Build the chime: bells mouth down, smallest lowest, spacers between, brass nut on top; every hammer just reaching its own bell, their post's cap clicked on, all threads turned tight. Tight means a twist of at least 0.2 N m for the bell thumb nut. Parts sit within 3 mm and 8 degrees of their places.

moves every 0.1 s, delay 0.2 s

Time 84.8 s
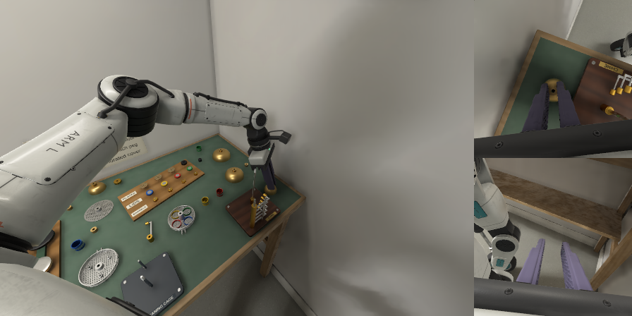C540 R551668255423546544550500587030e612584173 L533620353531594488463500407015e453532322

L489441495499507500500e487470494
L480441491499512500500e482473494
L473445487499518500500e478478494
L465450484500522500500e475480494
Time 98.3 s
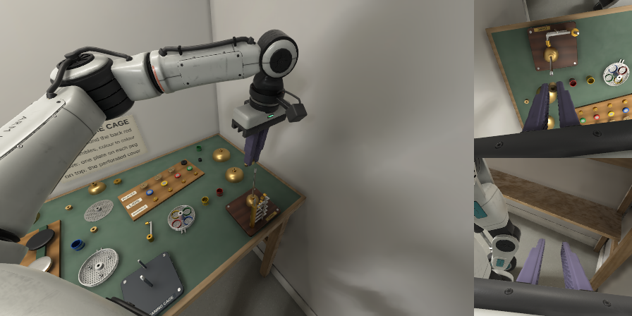C540 R551668255423546544550500587030e612583174 L510580341491599512422500438014e443524322

L509502487
L507503490
L502505497
L500508500
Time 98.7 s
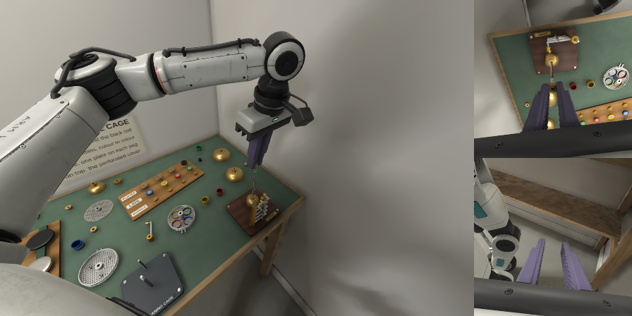C540 R551668255423546544550500587030e612583174 L513581338491599512422500438014e445524322

L500509501
L500506500
hold
hold
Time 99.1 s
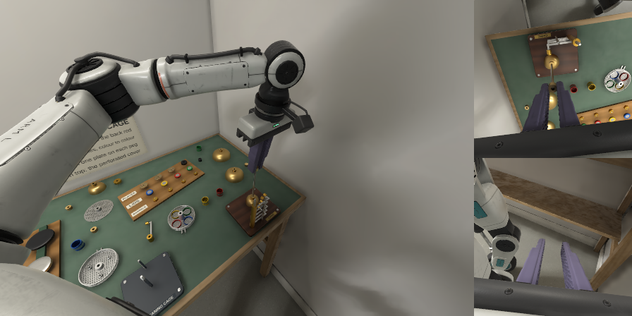C540 R551668255423546544550500587030e612583174 L513584337491599512422500438014e445526322

hold
L500518500
L500537500
L500547501
L500548500e498520502
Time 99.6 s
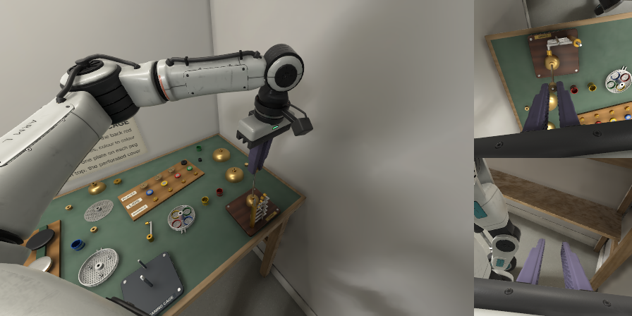C540 R551668256423546544550500587030e612584174 L513587337491599512422500438014e445527322

L500545500
L500538500
L500524500
L500510500500500500510
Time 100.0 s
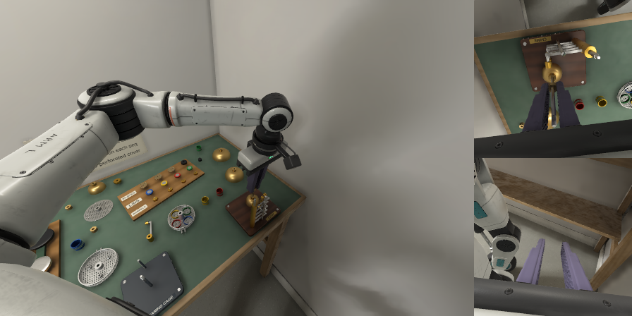C540 R551667255423546544550500587030e613583174 L513607337490599512422500438014e445536323

hold
hold
hold
hold
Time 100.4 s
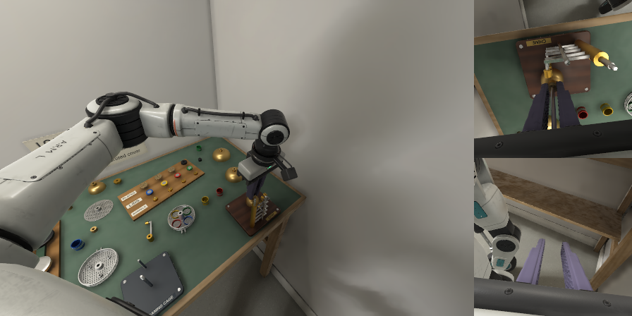C540 R551667256423546544550500587030e613583174 L513613338490599512422500438014e445540324

hold
L500496500
L500480500
L500461500
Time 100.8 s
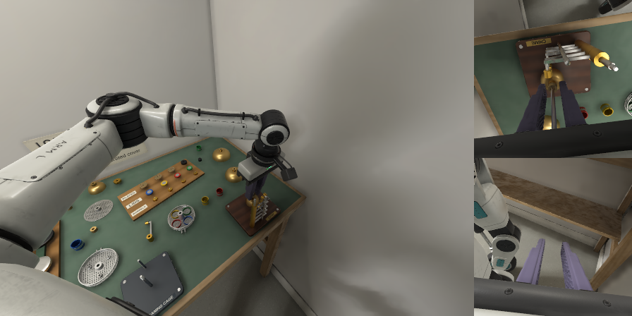C540 R551667255423546544550500587030e613583173 L513614337490599512422500438024e445540323

L500446500e499472498
L499439500e500469497
L494438501e498471496
L485445502e488467493
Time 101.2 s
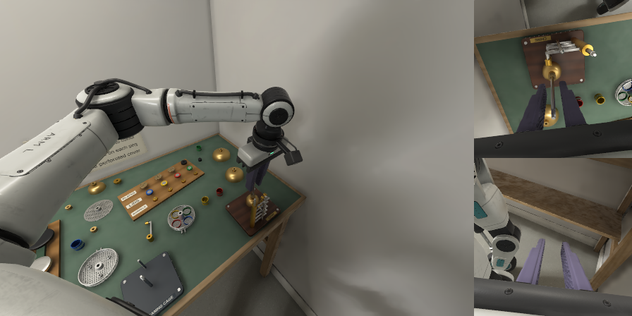C540 R551667255423546544550500587030e612583173 L513599337491599512422500438024e444533323

L465466504501500501500e469474493
L446488506e450490493
L436503508
L436506508501500501500
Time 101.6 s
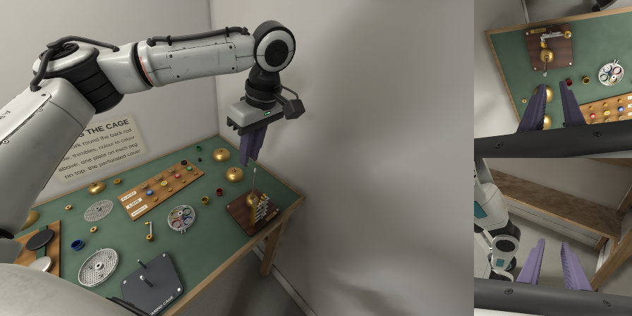C540 R551668256423545544550500587030e612584174 L505576339490599513422500438024e437520321

L437507508501500502500
L437507508501499502500
L436507508501499502500e450510475
L436506508501500502500e452510471
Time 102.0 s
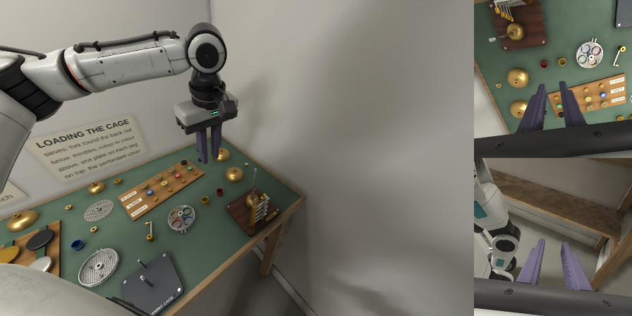C540 R551668256423546544550500587030e612584174 L478578342490598514421501438024e412523316

L437506507e456514469
L437506508501500502500e460515467
L437506508e465515466
L437506508501500502500e470514466
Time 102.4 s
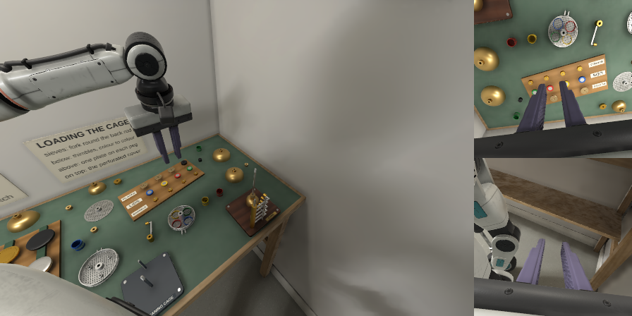C540 R551668255423546544550500587030e612584174 L450581345488598516422501438024e391529303

L437506508
L437506508501500502500
L436506508502500502500
L436506508
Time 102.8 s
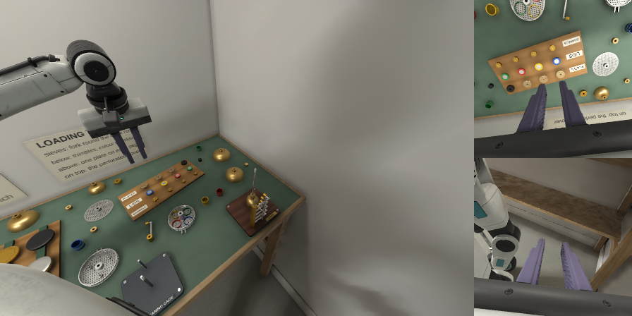C540 R551668255423546544550500587030e612584174 L422584349487598517421500438024e377535288

L437506508501499502500
L438507508502499502500
L439514508
L443522507
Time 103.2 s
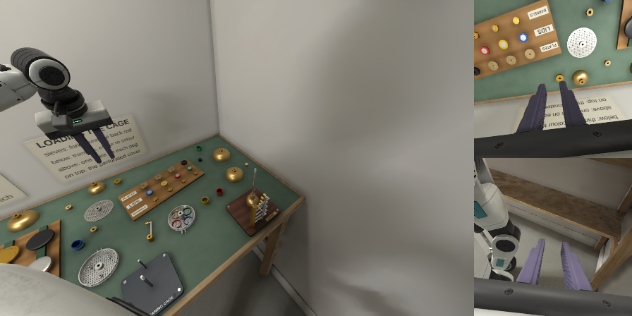C540 R551668256423546544550500587030e612584174 L394587353485597519422500438024e370540276

L458537506501500501500
Re500500500 L474548504e497506491
L488544502
L497531501501500501500
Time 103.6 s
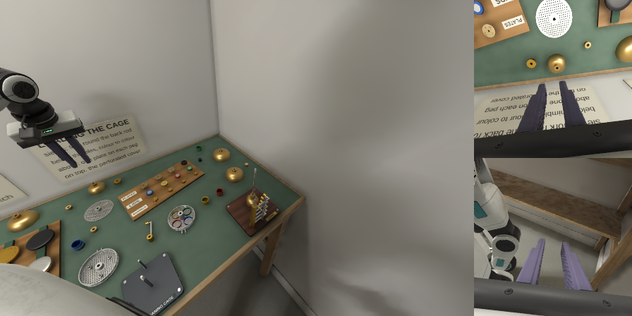C540 R551668255423546544550500587030e612584174 L370597355484597520422500437024e368542269

L501516500
hold
hold
hold
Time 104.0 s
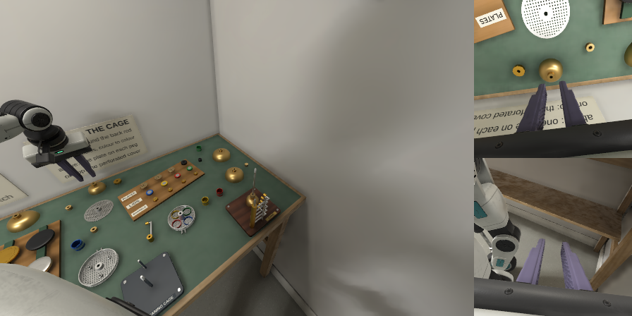C540 R551668255423546544550500587030e612584173 L367611356483596521422500437024e367543268

L501509501
L501519501500501500500
L501522500
L500518500
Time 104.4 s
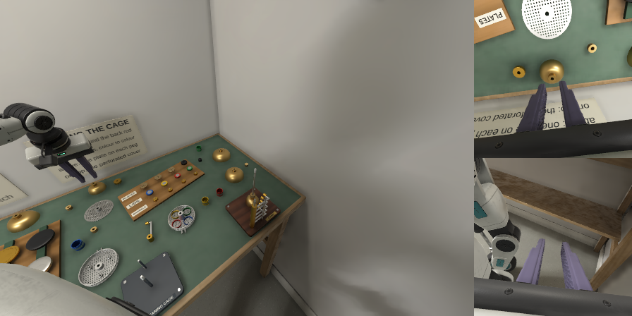C540 R551668256423546544550500587030e612584174 L367614356483596521422500438024e367543268

L500512500
L500506500500500500476
hold
hold
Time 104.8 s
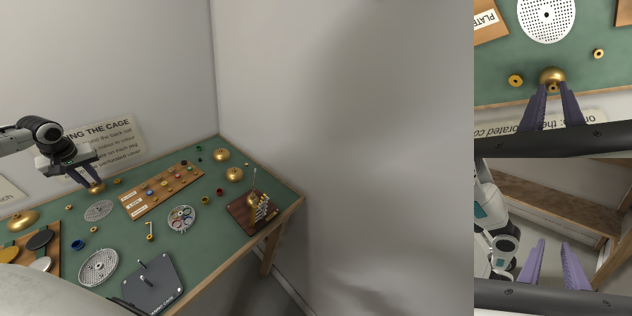C540 R551668255423546544550500587030e612584173 L367620356483596521421500438024e368543269

hold
hold
hold
L500497500
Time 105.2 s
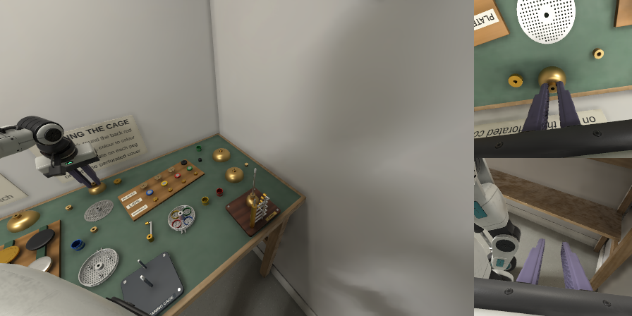C540 R551668255423546544550500587030e612584174 L367621356483596521421500438015e368543269

L500480500
L502461500
L510448499
L521445499500500500500
L538455498
